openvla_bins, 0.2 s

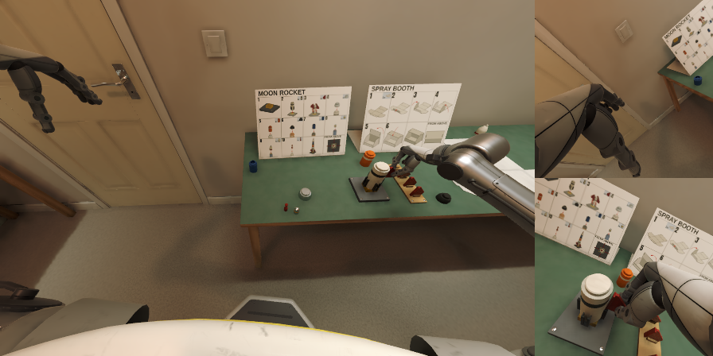R 465 -25 661, -20 62 76, 1 -78 63, 0, tips 17 39 134, 25 54 136, 7 56 135, -11 47 60. L -442 -151 406, 0 65 76, -9 75 -65, 104, tips 9 10 133, 25 -112 135, 7 -113 135, -11 -113 131. Base. Camera 592, 0 -65 -76

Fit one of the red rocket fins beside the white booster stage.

129 127 127 128 133 128 0 128 128 128 128 128 128 128 128 128 128 128 128 128 128 128 128 128 128 255 128 128 128 128 128 128 128 128 128 128 128 128 128 128 128
